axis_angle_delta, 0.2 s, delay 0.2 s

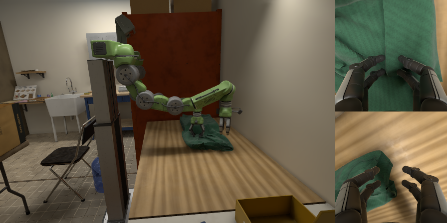R 631 -228 146, 0 -1 -100, -44 -90 0, 51, tips 19 -33 147, 18 33 147, -18 33 147, -18 -33 147. L 518 22 26, 0 0 -100, -94 33 0, 28, tips 18 22 146, 18 -22 146, -18 -22 146, -18 22 146. Base. Camera 245 -1193 533, 5 97 -25, 100 -6 -5

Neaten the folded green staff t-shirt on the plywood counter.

right position: 0.0 0.0 0.0; gripper: 5.1; thumb: 0.0 0.0 0.0; index: 0.0 0.1 0.0; middle: 0.0 0.0 0.0; ring: 0.0 -0.1 0.0
left position: 0.0 0.0 -0.7; rotation: -0.35 -0.91 0.21 0.2; gripper: 2.9; thumb: 0.0 -0.1 0.0; index: 0.0 0.1 0.0; middle: 0.0 0.1 0.0; ring: 0.0 0.0 0.0
base: 0.0 0.0 0.0
